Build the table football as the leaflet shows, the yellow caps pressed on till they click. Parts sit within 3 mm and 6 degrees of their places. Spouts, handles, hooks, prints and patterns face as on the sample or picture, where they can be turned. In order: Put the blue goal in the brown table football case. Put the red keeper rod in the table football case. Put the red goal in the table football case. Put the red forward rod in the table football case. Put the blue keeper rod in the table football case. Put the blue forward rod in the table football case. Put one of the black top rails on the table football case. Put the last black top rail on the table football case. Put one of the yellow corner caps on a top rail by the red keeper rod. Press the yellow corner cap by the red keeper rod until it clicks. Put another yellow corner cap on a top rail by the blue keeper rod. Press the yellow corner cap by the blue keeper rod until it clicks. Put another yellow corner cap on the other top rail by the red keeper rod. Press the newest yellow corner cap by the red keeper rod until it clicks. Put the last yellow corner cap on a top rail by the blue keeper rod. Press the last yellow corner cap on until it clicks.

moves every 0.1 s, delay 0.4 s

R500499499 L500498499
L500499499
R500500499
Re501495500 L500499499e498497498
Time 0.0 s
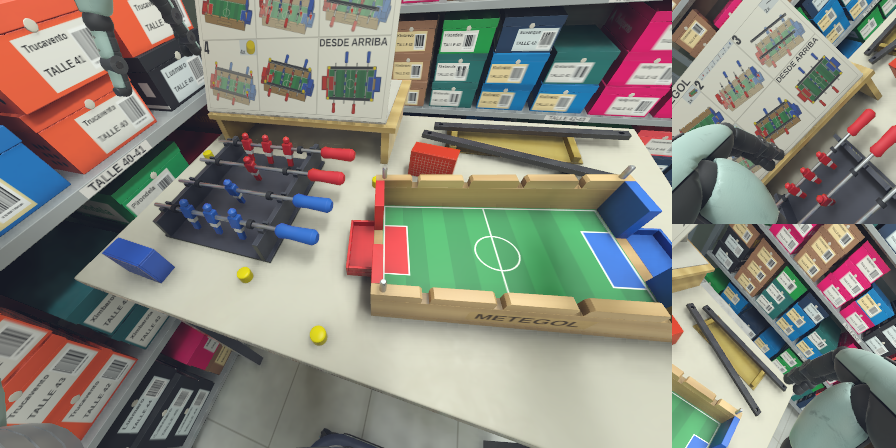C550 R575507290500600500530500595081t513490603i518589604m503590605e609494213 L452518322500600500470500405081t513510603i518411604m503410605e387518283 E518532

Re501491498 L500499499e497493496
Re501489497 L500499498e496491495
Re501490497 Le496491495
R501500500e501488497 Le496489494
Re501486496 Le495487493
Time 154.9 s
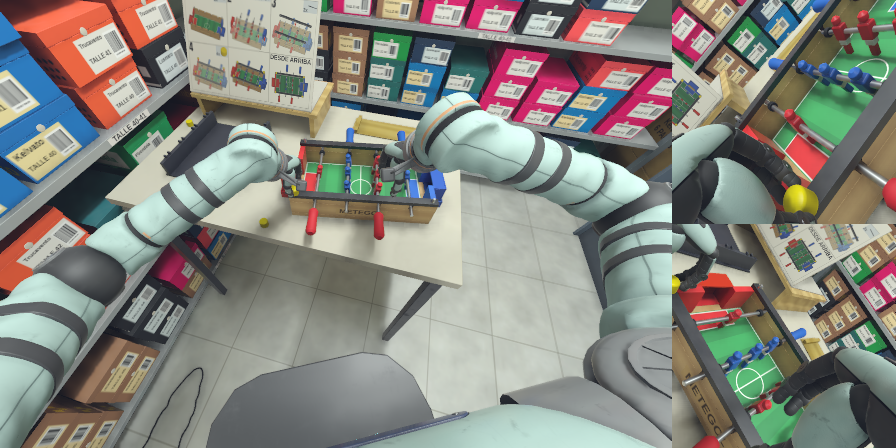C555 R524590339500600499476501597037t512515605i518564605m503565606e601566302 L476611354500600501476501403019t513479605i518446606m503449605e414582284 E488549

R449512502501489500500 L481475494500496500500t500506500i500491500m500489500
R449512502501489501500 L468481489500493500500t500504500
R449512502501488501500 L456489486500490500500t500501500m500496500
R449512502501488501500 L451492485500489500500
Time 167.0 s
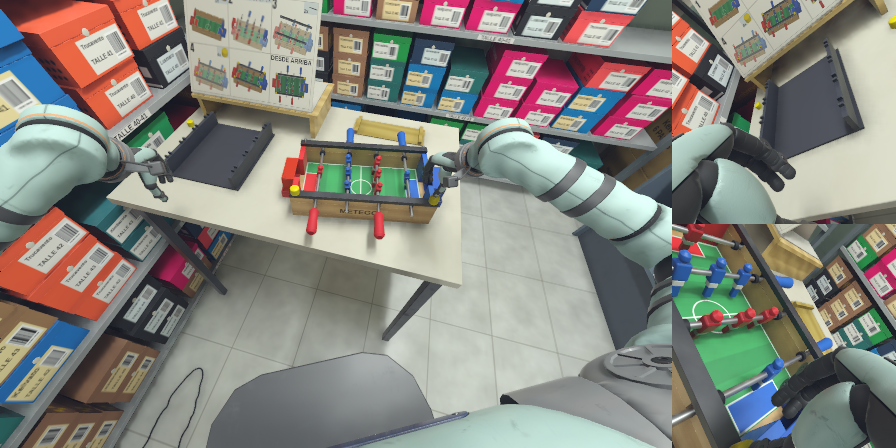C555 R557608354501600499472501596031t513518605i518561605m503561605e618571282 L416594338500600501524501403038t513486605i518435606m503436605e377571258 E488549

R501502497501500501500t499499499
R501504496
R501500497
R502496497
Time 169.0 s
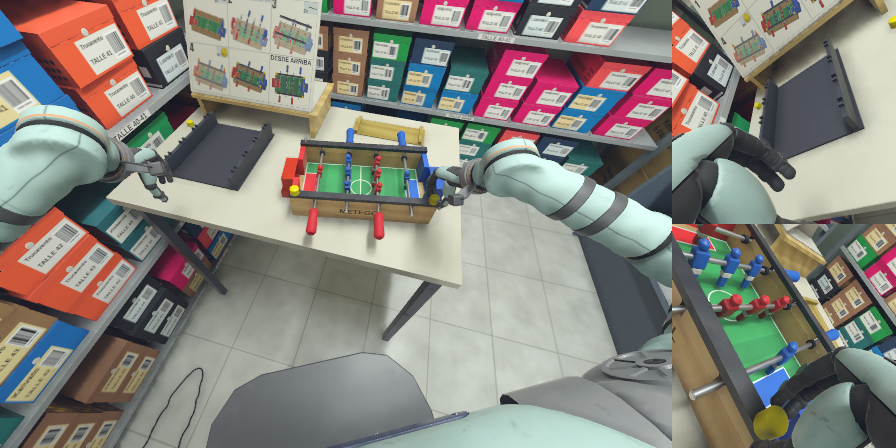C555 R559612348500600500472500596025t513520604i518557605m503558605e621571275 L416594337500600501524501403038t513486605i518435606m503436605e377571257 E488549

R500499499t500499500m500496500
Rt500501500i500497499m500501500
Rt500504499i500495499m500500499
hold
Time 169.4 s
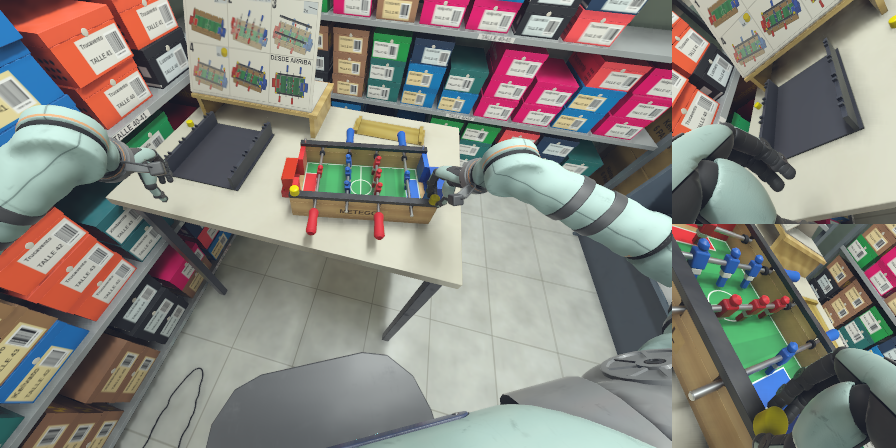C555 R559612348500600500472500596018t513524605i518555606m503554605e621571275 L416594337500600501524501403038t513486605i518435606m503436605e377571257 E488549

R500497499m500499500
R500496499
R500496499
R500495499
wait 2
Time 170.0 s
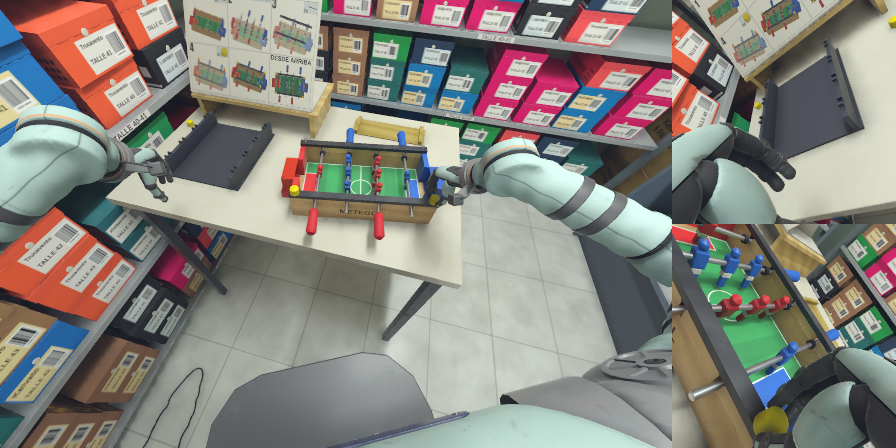C555 R559612348500600500472500596017t513524605i518554606m503553605e621571275 L416594337500600501524501403038t513486605i518435606m503436605e377571257 E488549

hold
Rt500502500i500498500
Rt500499500i500501500
Rm500501500
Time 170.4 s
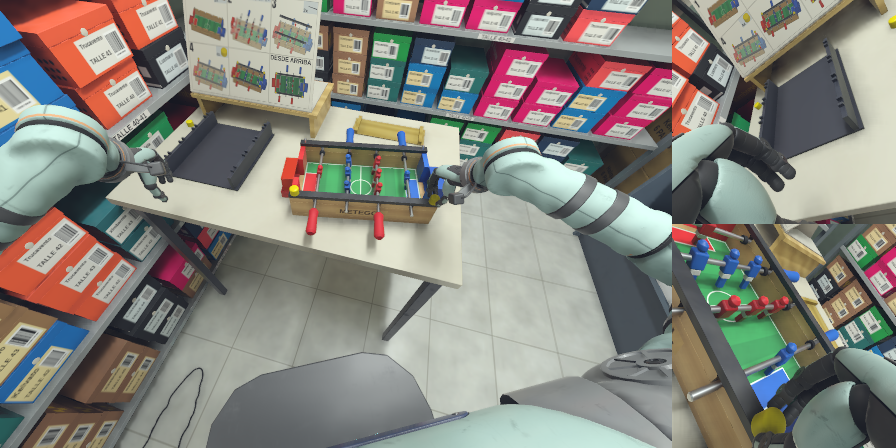C555 R559611348500600500472500596017t513524605i518554606m503553605e621571275 L416594337500600501524501403038t513486605i518435606m503436605e377571257 E488549

Rt500498500i500502500m500502500
Rt500498500i500502500m500503500
Rt500497500i500503500m500504500
Rt500499500
Ri500501499
Rm500501500
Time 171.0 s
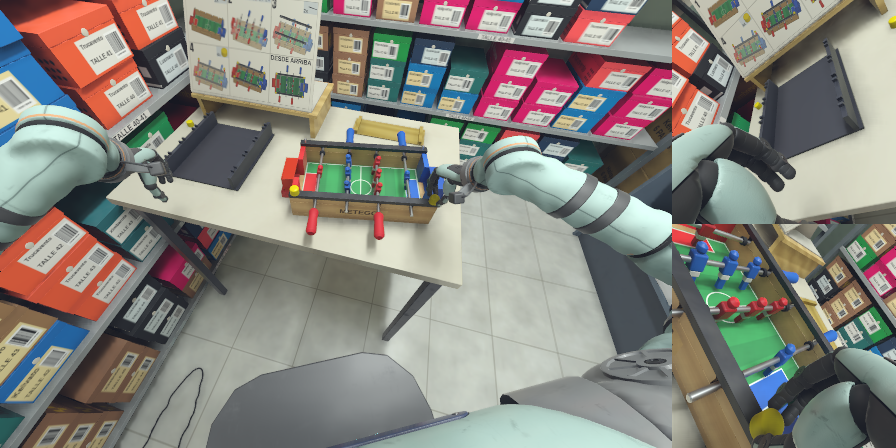C555 R559611348500600500472500596021t513522605i518557606m503554605e621571275 L416594337500600501524501403038t513486605i518435606m503436605e377571257 E488549

Rt500501500i500499500
R500498499t500495500i500504500m500505500
R500497499
R500492499
R499487499t500501500i500499500m500499500
R496481498500499501500t500498500i500502500m500502500
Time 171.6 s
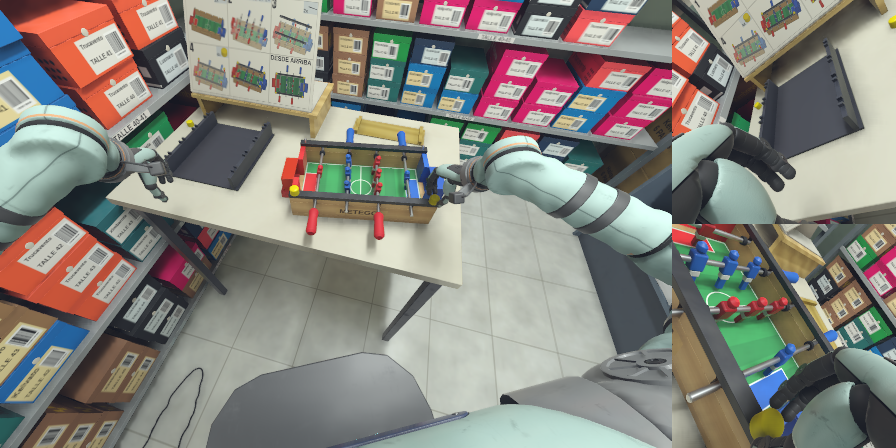C555 R559611348500600500472500596025t513521605i518558605m503558605e621571275 L416594337500600501524501403038t513486605i518435606m503436605e377571257 E488549

R492475498500496500500
R485477499500491500500
R476486499500486500500
R470492498500484500500
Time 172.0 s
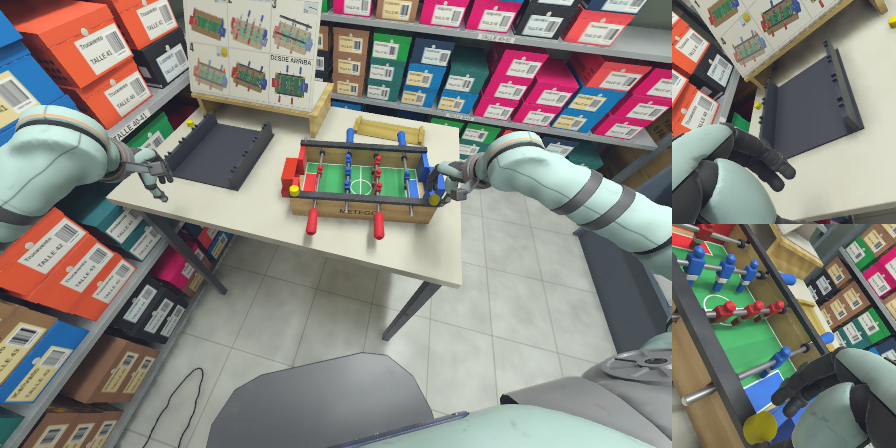C555 R559608348500600500472500596033t513517605i518562605m503562605e622569276 L416594337500600501524501403038t513486605i518435606m503436605e377571257 E488549

R469494498500483500500e485512518
R469494498500483501500e483512518
R469493498500483501500e483510518
R470494498500482500500
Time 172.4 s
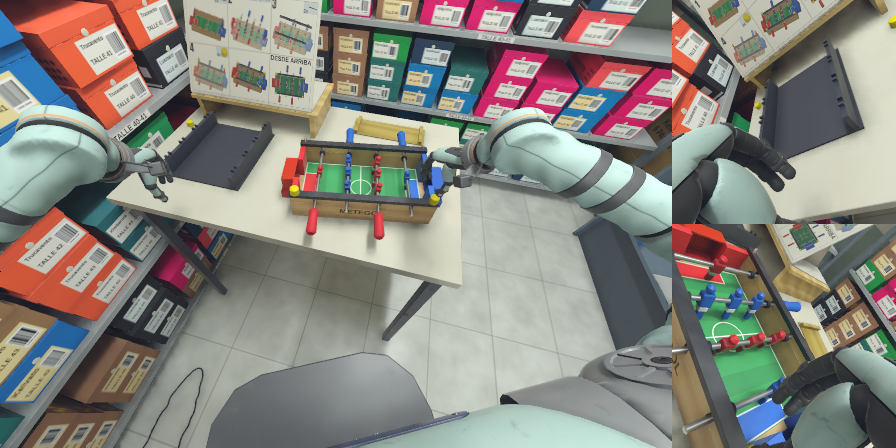C555 R551600348500600500457500590036t512515605i518564605m503564605e618566283 L416594337500600501524501403038t513486605i518435606m503436605e377571257 E488549

R470494498500482500500
R469493498500483501500
R469493498500483501500
R471494498500484500500
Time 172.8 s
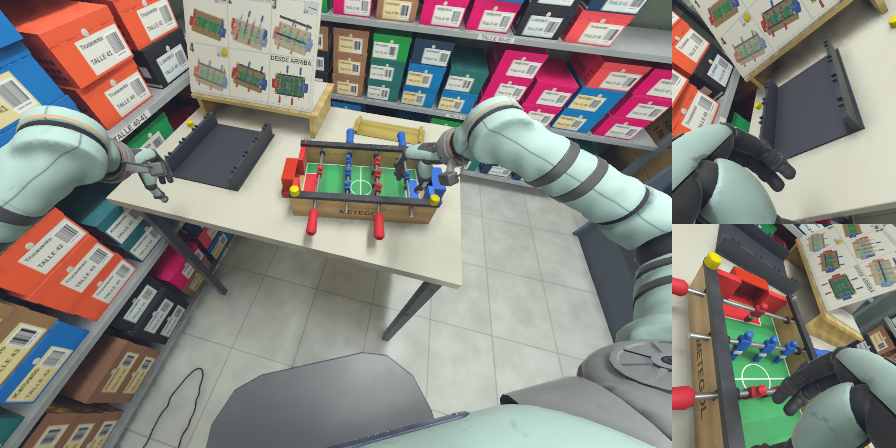C555 R537598347500600500434500575037t512515605i518564605m503564605e611571291 L416595337500600501524501403038t513486605i518435606m503436605e377571257 E488549

R474494498500485500500
R480495498500488501500
R487496499500493501500
R494498499501496500500
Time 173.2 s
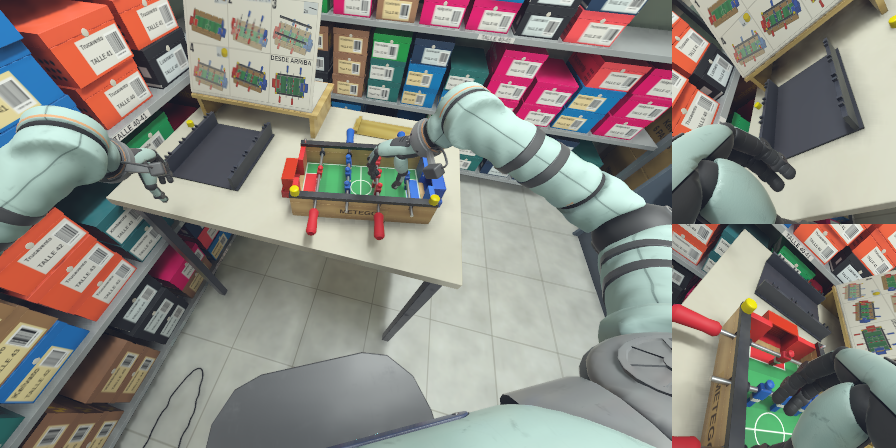C555 R525596347500600500418500558037t512515605i518564605m503564605e604572297 L416595337500600501524501403038t513486605i518435606m503436605e377571257 E488549

hold
hold
hold
R500498499
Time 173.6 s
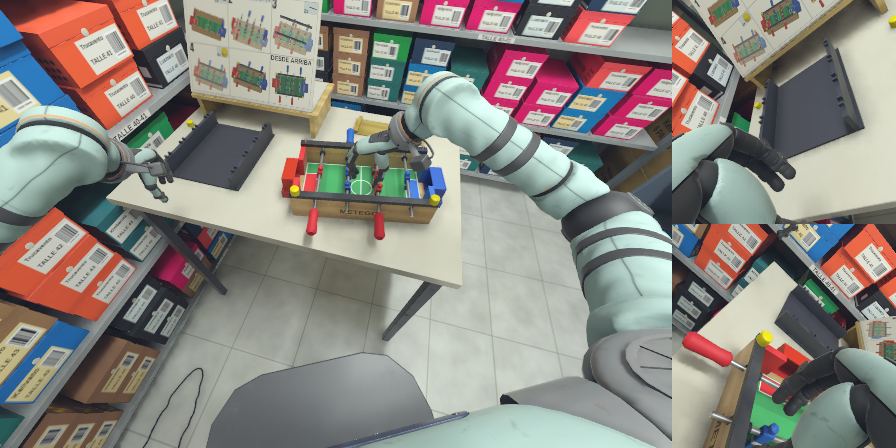C555 R515594347500600499409500541037t512515605i518564605m503564605e597572303 L416595337500600501524501403038t513486605i518435606m503436605e377571257 E488549

hold
B506502497
B517506492
B528509487
R497502505499500500500 B537512483
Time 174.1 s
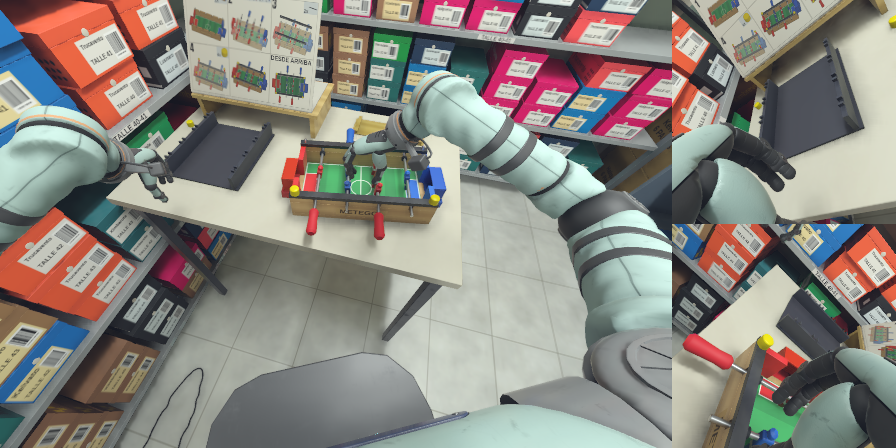C555 R515594347500600500409500541037t512515605i518564605m503564605e597573303 L416595337500600501524501403038t513486605i518435606m503436605e377571257 E488549

B545515479
B552517475
B557518473
B559519473
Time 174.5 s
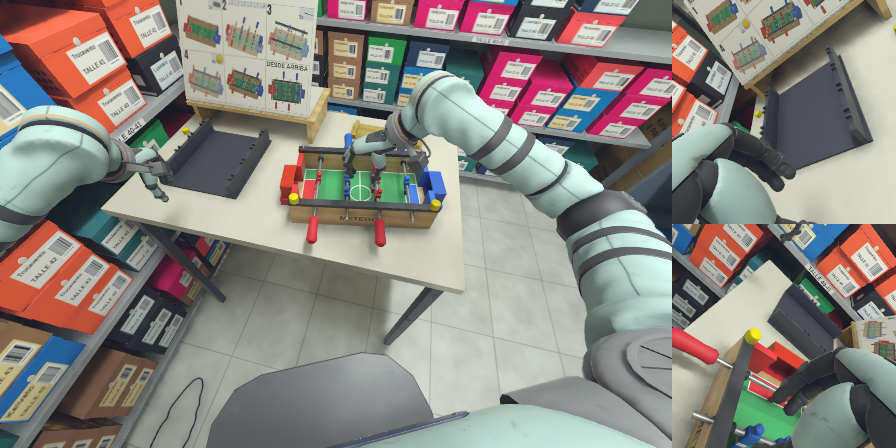C555 R515594348499600501409499541037t512515605i518564605m503564605e596573304 L415594338500600501524501403038t513486605i518435606m503436605e377572257 E488549

B559519472
B558518473
R501498498 B554517475
B548516477
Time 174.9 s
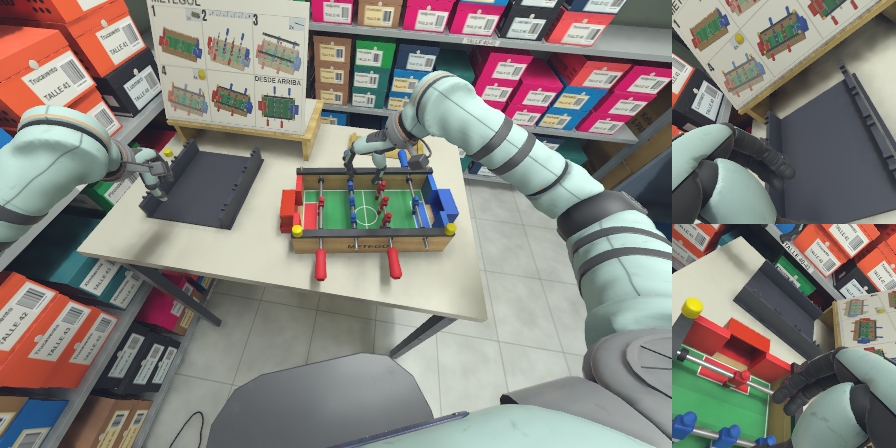C555 R515594347499600500409500541037t512515605i518564605m503564605e597573301 L416595338501600501524501403038t513486605i518435606m503436605e379572253 E488549

B541514481
B532510485
B521507490
B511504495
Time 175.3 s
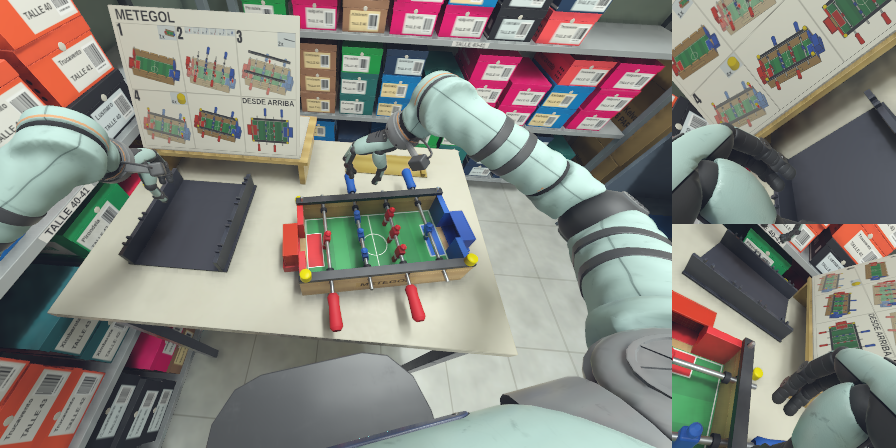C555 R515594346500600500409500541037t512515605i518564605m503564605e597572302 L416595337501600501524500403038t513486605i518435606m503436605e378571256 E488549

hold
hold
hold
hold
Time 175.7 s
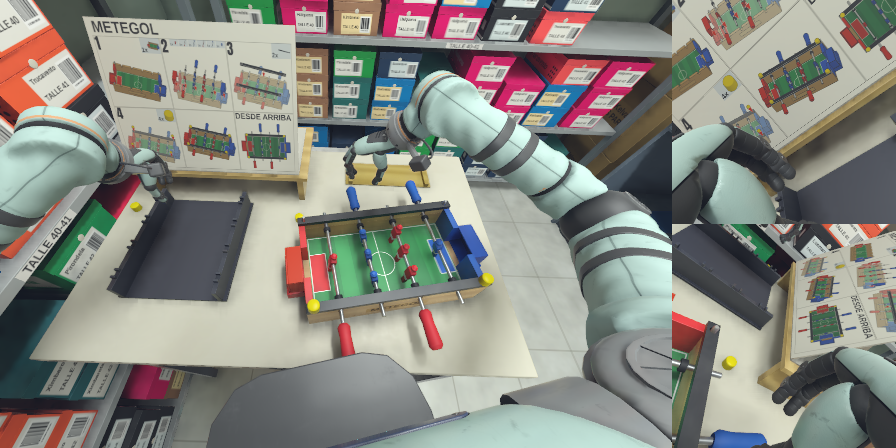C555 R515594345500600500409500541037t512515605i518564605m503564605e598572301 L416595336501600501524500403038t513486605i518435606m503436605e378571254 E488549

hold
hold
hold
hold
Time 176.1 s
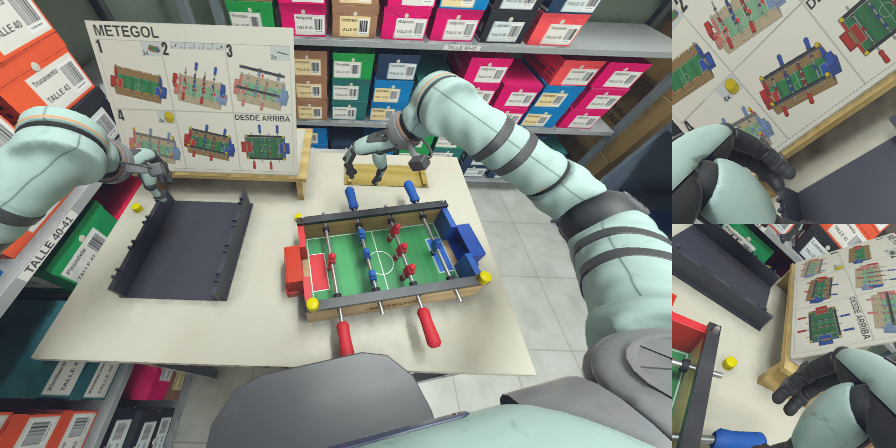C555 R515594347499600500409499541037t512515605i518564605m503564605e596573304 L416594337500600501524501403038t513486605i518435606m503436605e377571258 E488549

L493501501500499500500
L483506506500497500500
L471511511500495500500
L461514514500494500500
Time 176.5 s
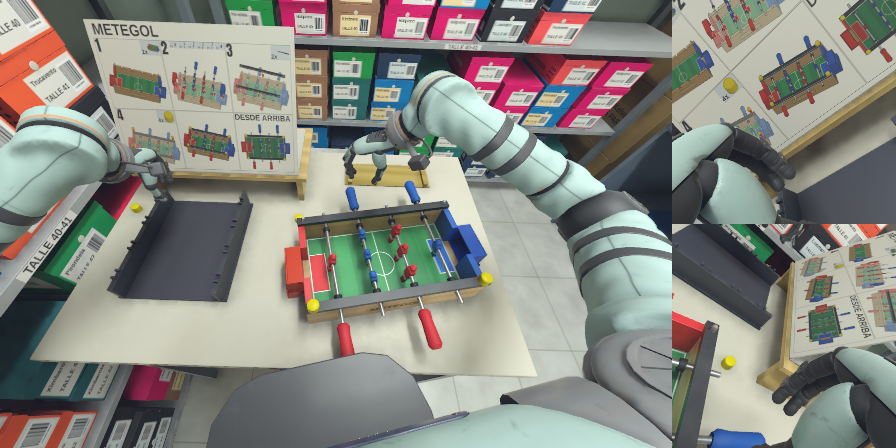C555 R515594347499600500409500541037t512515605i518564605m503564605e597573303 L416594337500600501524501403038t513486605i518435606m503436605e377571257 E488549

L456517515500493501500
L455517516500492501500
L455517517501492501500
L455518517501492501500
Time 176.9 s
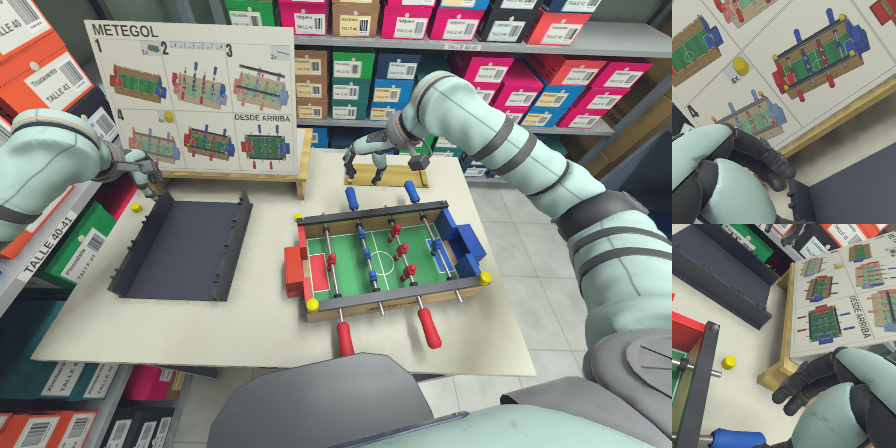C555 R515594347499600500409500541037t512515605i518564605m503564605e597573303 L404600342501600500531500405038t513486605i518435606m503436605e377573255 E488549

L457522516500493501500
L461526514500494501500
L472531510501495501500
L484534505501497501500
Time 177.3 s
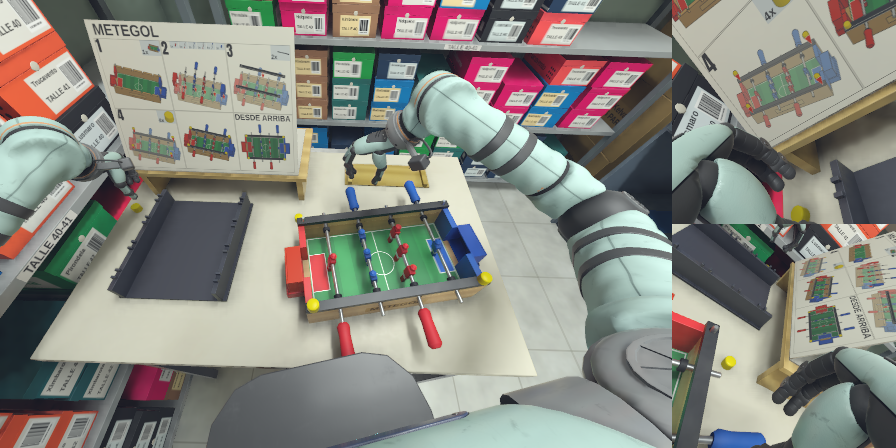C555 R515594347499600500409500541037t512515605i518564605m503564605e597573303 L386607349500600500541500409038t513486605i518435606m503436605e377574255 E488549

L492527502
L498517500
L501507499
hold
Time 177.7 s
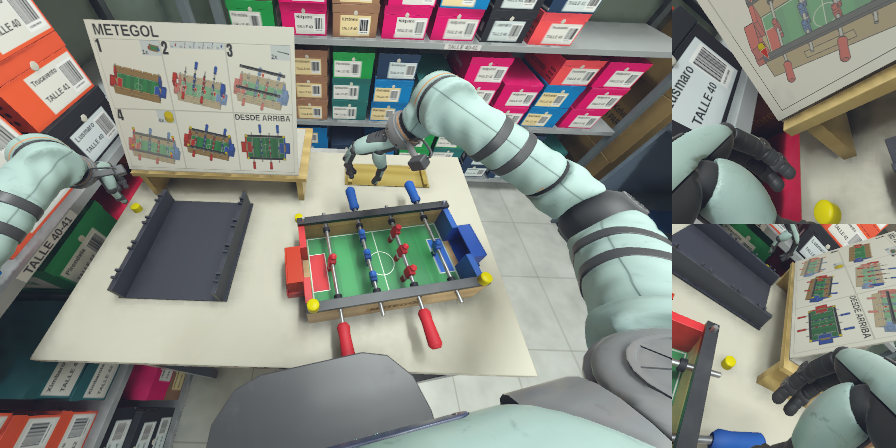C555 R515594347500600500409500541037t512515605i518564605m503564605e597573303 L371620355500600500548499412038t513486605i518435606m503436605e381577259 E488549

hold
L500504500501499500500
L500510501t500496500i500505500m500503500
L501511501t500493500i500507500m500505500
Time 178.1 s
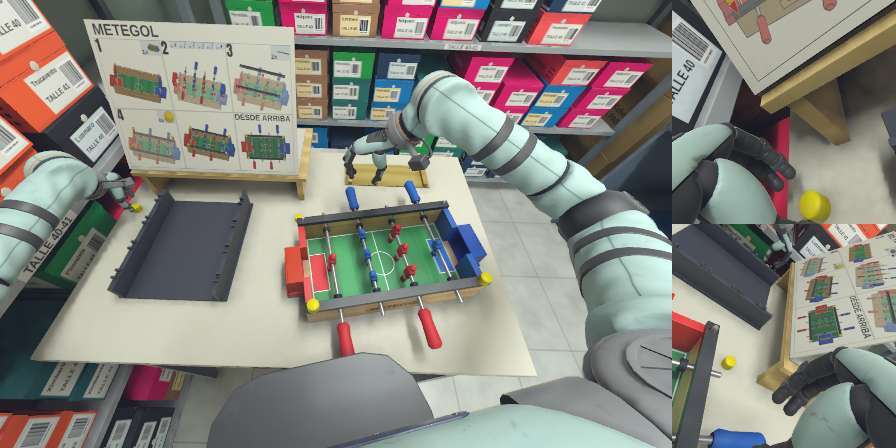C555 R515594347499600500409500541037t512515605i518564605m503564605e597573303 L369627355500600500549500413038t513486605i518435606m503436605e383580260 E488549

L501509500i500507500m500505500
L501505499t500494500i500508500m500505500
Lt500495500i500507500m500505500
Lt500495500i500508500m500505500
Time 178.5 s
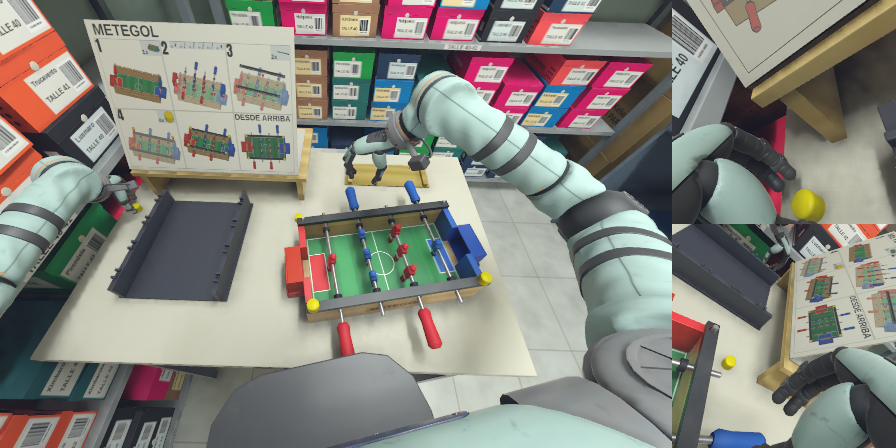C555 R515594347500600500409500541037t512515605i518564605m503564605e597573303 L369631356500600501549501413032t513483605i518439606m503438605e385582261 E488549

Lt500498500m500505500
Lt500500499i500502499m500505500
L500498499m500506500
Lm500506500
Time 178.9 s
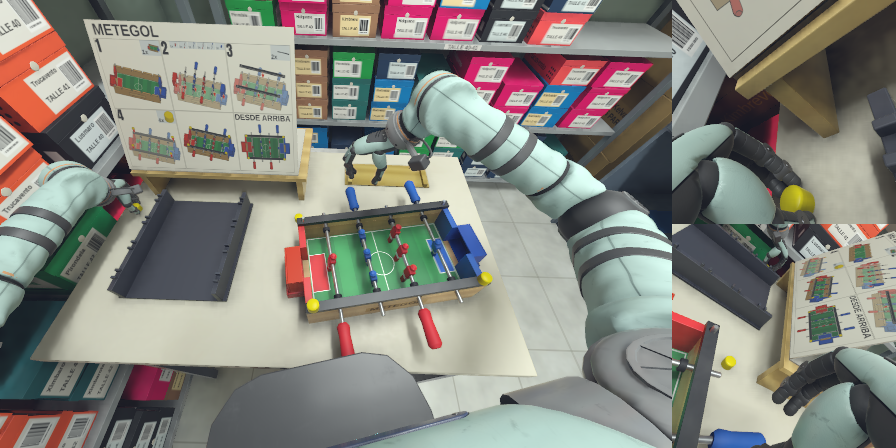C555 R515594347499600500409500541037t512515605i518564605m503564605e597573303 L370633356500600501549501413019t513477605i518447606m503444605e385582261 E488549

Lt501496499i500504499m500500499
L501497499t501491499i499507499m500500499
L501491499t500492499i499505499
L501482499
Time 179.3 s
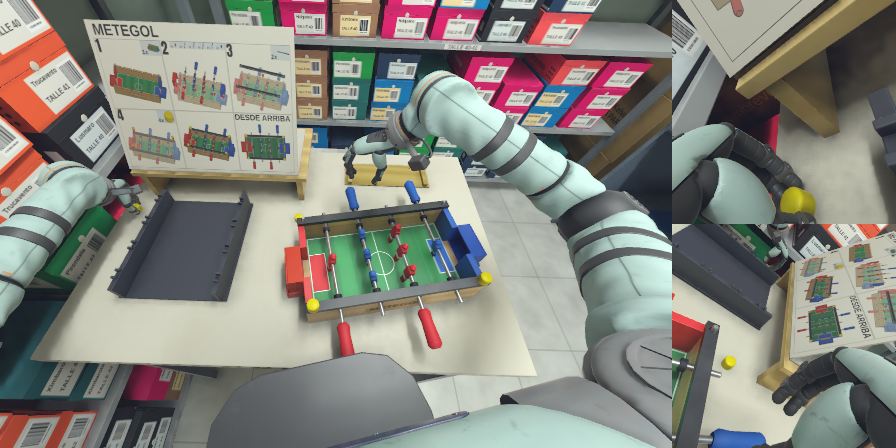C555 R515594347499600500409500541037t512515605i518564605m503564605e597573303 L369633356500600501549501413018t512479604i518448606m503450606e385582261 E488549

L502470498m500502499
L506460497
L515456496500502499500
L526458494499504499500i500505498
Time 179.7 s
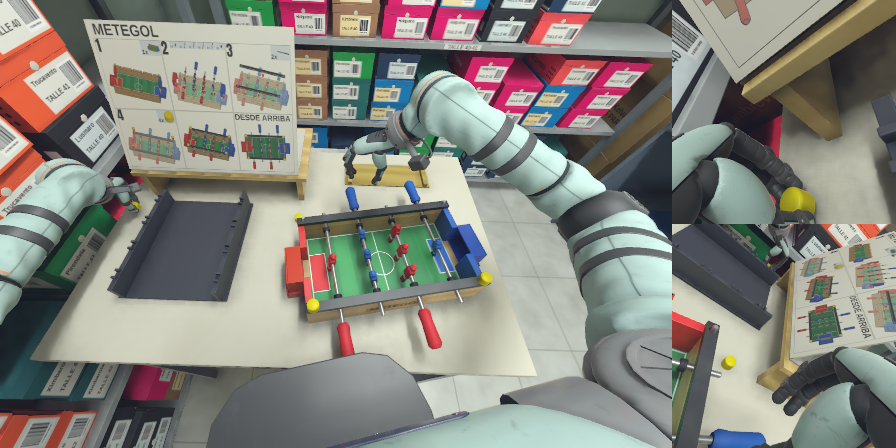C555 R515594347499600500409500541037t512515605i518564605m503564605e597573303 L370630356500600501549501413016t512478605i517449606m503449605e384581261 E488549

L537468492499505500500t501492498i500506498
L545478491500506500500
L549486490500506499500
L551492490500507499500
